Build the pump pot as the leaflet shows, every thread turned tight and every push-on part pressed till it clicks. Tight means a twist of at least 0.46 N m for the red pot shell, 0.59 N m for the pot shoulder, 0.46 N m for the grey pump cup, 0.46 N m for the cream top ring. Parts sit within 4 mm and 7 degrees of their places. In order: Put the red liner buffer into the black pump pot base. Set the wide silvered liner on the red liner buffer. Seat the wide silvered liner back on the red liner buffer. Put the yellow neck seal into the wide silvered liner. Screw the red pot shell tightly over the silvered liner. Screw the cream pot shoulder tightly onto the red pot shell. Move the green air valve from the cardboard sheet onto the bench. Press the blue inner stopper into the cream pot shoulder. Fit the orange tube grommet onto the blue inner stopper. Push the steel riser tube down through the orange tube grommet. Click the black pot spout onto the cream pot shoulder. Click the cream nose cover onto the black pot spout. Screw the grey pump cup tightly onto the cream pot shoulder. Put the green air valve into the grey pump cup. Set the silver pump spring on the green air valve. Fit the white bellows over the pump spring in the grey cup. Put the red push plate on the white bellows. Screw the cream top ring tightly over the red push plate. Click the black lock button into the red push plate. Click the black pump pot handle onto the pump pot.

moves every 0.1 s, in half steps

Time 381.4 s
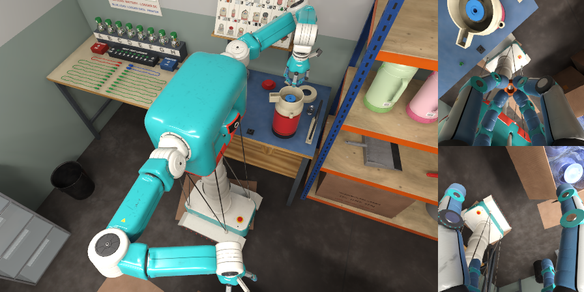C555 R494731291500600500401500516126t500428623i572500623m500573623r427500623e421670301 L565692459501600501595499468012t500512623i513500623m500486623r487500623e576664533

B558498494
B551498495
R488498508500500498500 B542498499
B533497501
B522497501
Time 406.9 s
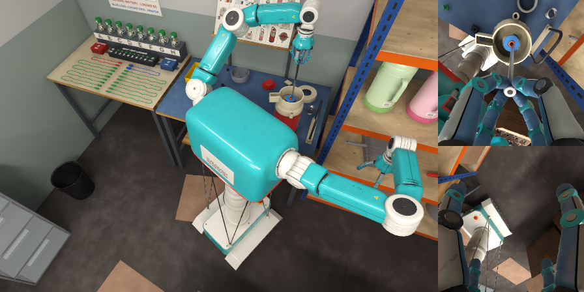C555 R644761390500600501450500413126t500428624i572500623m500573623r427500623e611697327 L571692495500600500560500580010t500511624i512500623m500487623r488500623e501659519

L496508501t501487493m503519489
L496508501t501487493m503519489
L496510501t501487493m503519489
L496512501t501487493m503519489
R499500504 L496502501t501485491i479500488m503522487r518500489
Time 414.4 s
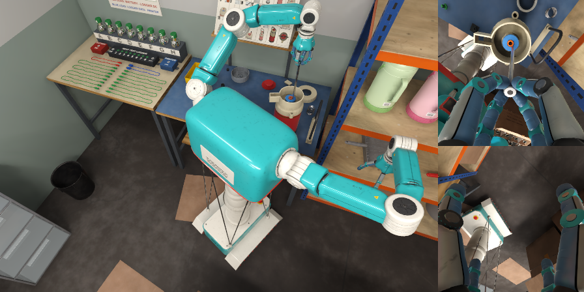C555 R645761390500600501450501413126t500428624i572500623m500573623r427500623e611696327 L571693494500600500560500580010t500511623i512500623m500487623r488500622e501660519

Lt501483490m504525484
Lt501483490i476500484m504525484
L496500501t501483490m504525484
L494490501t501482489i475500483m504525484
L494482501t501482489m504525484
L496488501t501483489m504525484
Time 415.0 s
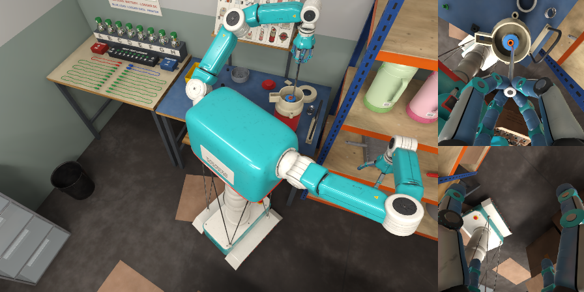C555 R645761390500600501450500413126t500428624i572500623m500573623r427500623e611696327 L571691494500600500560500580010t500511623i512500623m500487623r488500622e501659519

Lt501483490m504525484
Lt501483490m504525484
Lt501483490m504525484
L494500501t501482489m505525484
L491502503t501482489m505525484
L489502506t501483489m505525484
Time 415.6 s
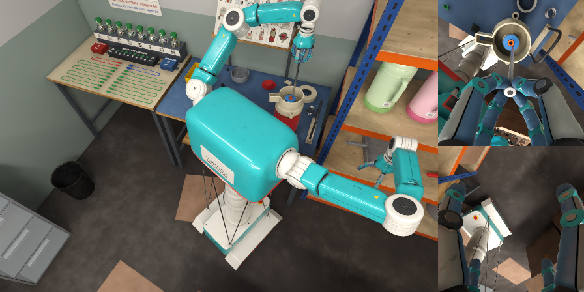C555 R645761390500600501450501413126t500428624i572500623m500573623r427500623e611696327 L571691494500600500560500580010t500511623i512500623m500487623r488500622e501659519

L486504508t501483489m505525484
L486504508t501483489m505525484
L486502508t501483490m505525484
L486502508t501483490m505525484
Lt501483490m505525484
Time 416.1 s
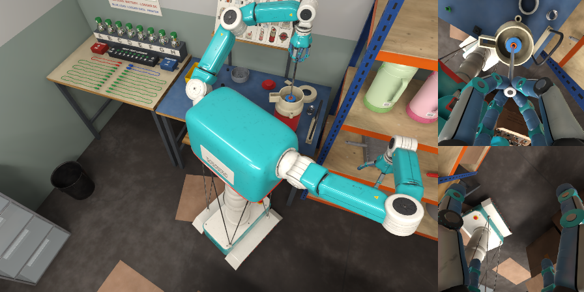C555 R645761390500600501450500413126t500428624i572500623m500573623r427500623e611696327 L568691496500600500560500580010t500511623i512500623m500487623r488500622e499659521

L493504503t501483489m505525484
L496506501t501483489m505525484
L496508501t501483489m505525484
L496510501t501483490m505525484
L496510501t501483490m505525484
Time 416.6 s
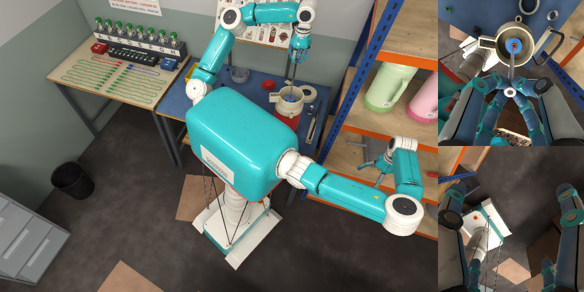C555 R645761390500600501450500413126t500428624i572500623m500573623r427500623e611696327 L568693496500600500560500580010t500511623i512500623m500487623r488500622e498660522

L496508501t501483490m505525484
L496508501t501483490m505525484
L496510501t501483490m505525484
R497500504 L496502501t501483490m505525484
Lt501483490m505525484
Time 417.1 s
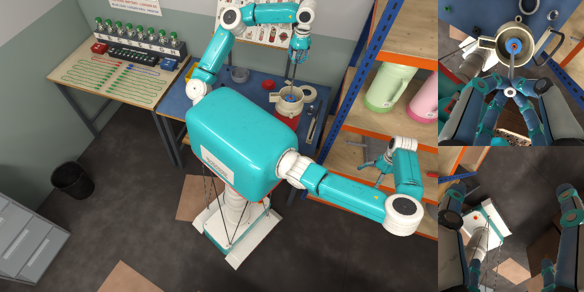C555 R645761389500600501450500413126t500428624i572500623m500573623r427500623e611696327 L568693496500600500560500580010t500511623i512500623m500487623r488500622e498660522

Lt501483490m505525484
Lt501483490m505525484
Lt501483490m505525484
L496502501t501483490m505525484
L496500501t501483490m505525484
L496492501t501483490m505525484
L496486501t501482489m505525484
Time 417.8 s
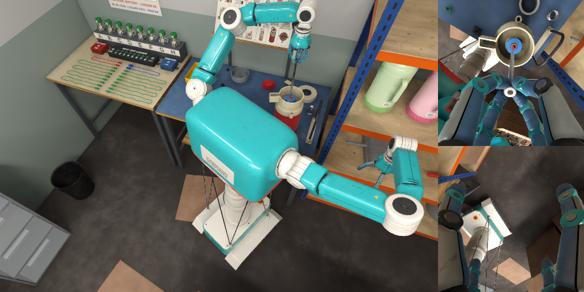C555 R645761390500600501450500413126t500428624i572500623m500573623r427500623e611696327 L568692496500600500560500580010t500511623i512500623m500487623r488500622e498660522

L496490501t501482489m505525484
Lt501483490m505525484
Lt501483490m505525484
Lt501483490m505525484
Lt501482490m505525484
L500502500t501482490m505525484r520501488
L502504498t502483490m505525484
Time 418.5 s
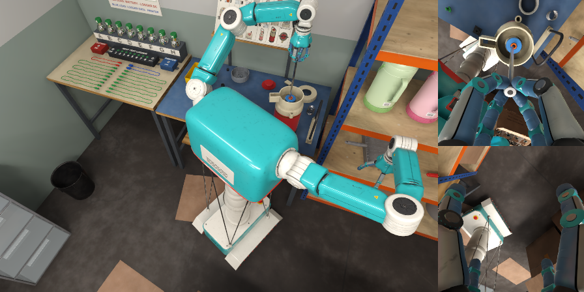C555 R644761390500600501450501413126t500428624i572500623m500573623r427500623e611696327 L569691496500600500560500580010t500511624i512500623m500487623r488500622e499659521

L502504498t502483489m505525484
L502504500t502482489m505525484
L498506500t502483489m505525484
L496508501t502483489m505525484
L496510501t502483489m505525484
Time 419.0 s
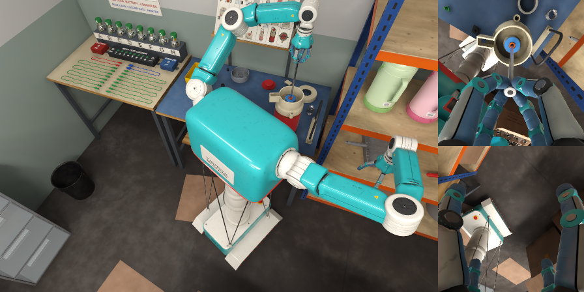C555 R645761390500600501450501413126t500428624i572500623m500573623r427500623e611696327 L570692496500600500560500580010t500511623i512500623m500487623r488500622e500660521

L496510501t502483489m505525484
L496510501t502483489m505525484
L496508501t502483489m505525484
L496508501t502483489m505525484
L496508501t502483489m505525484
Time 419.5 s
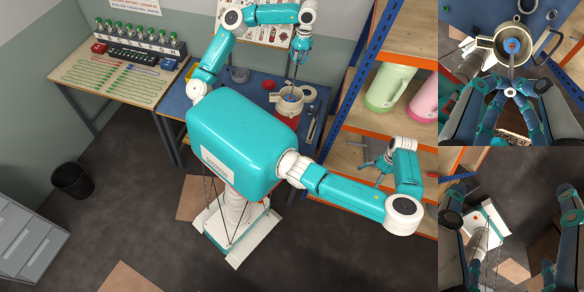C555 R645761390500600501450500413126t500428624i572500623m500573623r427500623e611696327 L570694496500600500560500580010t500511623i512500623m500487623r488500622e500660521

L496510501t502483489m505525484
L494510501t502483490m505525484
Lt502483490m505525484
Lt502483490m505525484
Lt502483489m505525484
Lt502483489m505525484
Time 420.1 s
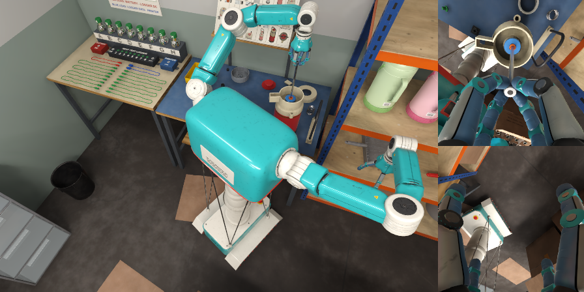C555 R645761390500600501450501413126t500428624i572500623m500573623r427500623e611696327 L570696496500600500560500580010t500511623i512500623m500487623r488500622e499661522

L496506499t502483489m505525484
L496528499t502483490m505525484
L496554501t502483490m505525484
L498574502t502483490m505525484
L498584502t502483490m505525484
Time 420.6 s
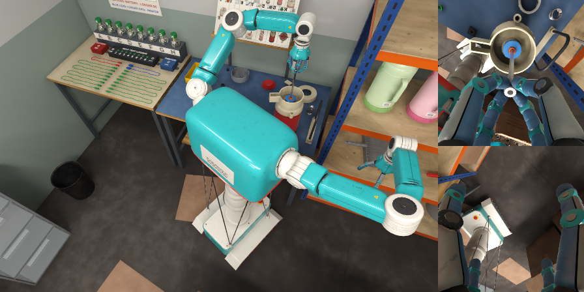C555 R644761390500600501450500413126t500428624i572500623m500573623r427500623e611696327 L570708496500600500560500580010t500511623i512500623m500487623r488500622e500664525

L496586499t502483489m505525484
L496586499t502483489m505525484
L496588499t502483489m505525484r520501487
L498588500t502483490m505525484r520501487
L498586500t502483490m505525484r520501487
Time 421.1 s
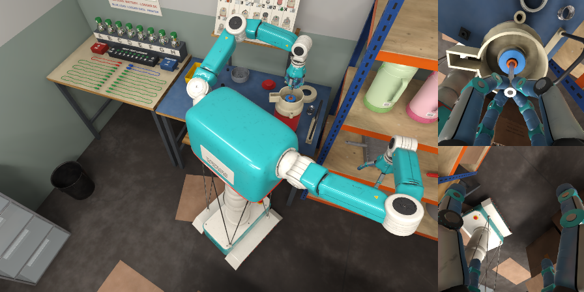C555 R645761390500600501450501413126t500428624i572500623m500573623r427500623e611696327 L571732495500600500560500580010t500511623i512500623m500487623r488500622e502673531

L496582499t502483490m505525484
L496564501t502483490m505525484
L496548501t502483490m505525484
L496534499t502483490m505525484
L496524499t502483490m505524484
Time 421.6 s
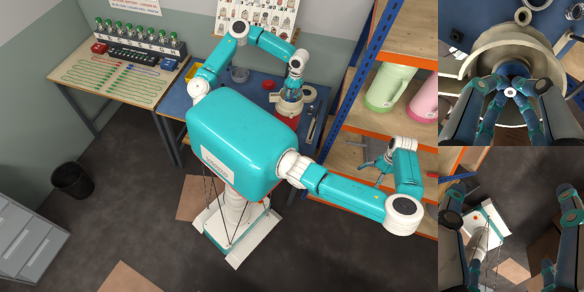C555 R645761390500600501450500413126t500428624i572500623m500573623r427500623e611696327 L571746495500600500560500580010t500511623i512500623m500487623r488500622e504680533

Lt502483490i475501483m505524484
L496504501t502483490i475501483m505524484
Lt502483489m505524484
Lt502483489m505524484
Lt501487492i481501488m502519489r515501491
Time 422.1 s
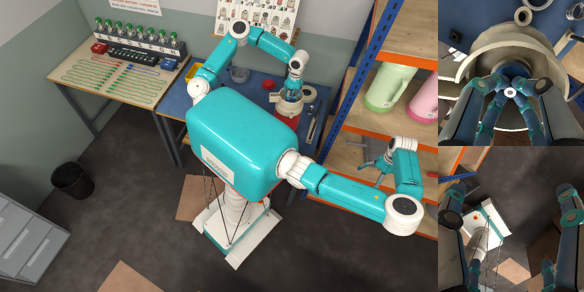C555 R645761390500600501450500413126t500428624i572500623m500573623r427500623e611696327 L571746495500600500560500580010t500511623i512500623m500487623r488500622e505681533

Lt500495498i493500497m502507497r505500498
Lt500501500i501500500m500499500r499500500
Lt500502500i502500500m500498500r498500500
Lt500503500i503500500m500497500r497500500
Lt500504500i504500500m500496500r496500500
